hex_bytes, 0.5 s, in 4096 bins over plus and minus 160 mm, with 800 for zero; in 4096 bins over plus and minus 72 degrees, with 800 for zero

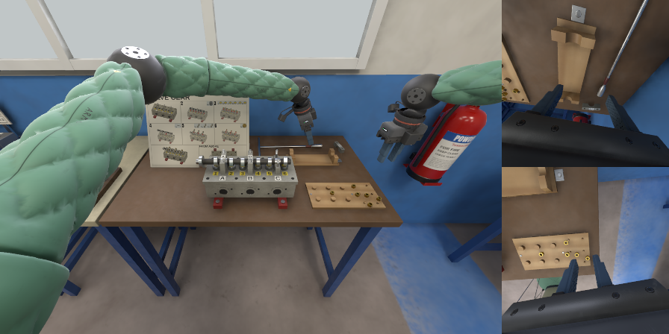R 439 380 505, 0 100 0, 99 0 14, 28. L 243 425 721, 37 93 4, 2 -5 100, 80. Base. Head 0 39. Camera 531, 0 64 77, 100 0 0

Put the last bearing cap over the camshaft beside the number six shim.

800800800800800800BF53549D5B4A7F479A746454800800800800800
